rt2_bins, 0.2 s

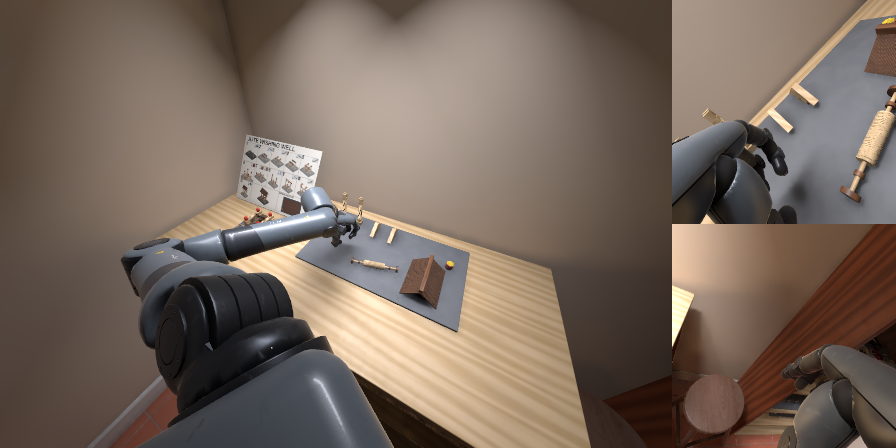R 540 -276 1139, 0 0 -100, 100 0 0, 96, tips 17 -13 122, 29 106 123, 6 107 125, -18 107 121. L 398 545 871, -1 0 -100, -95 -30 1, 17, tips 17 -23 108, 26 -69 109, 6 -44 75, -13 -40 67. Base. Head 60 39. Camera 93 74 1399, 39 67 -63, 87 -50 0

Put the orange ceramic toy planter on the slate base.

0 128 128 128 128 128 128 0 128 128 128 128 128 128 128 128 128 128 128 128 163 97 129 128 127 158 210 128 128 128 128 128 128 128 128 128 128 128 128 128 128 128 128 128
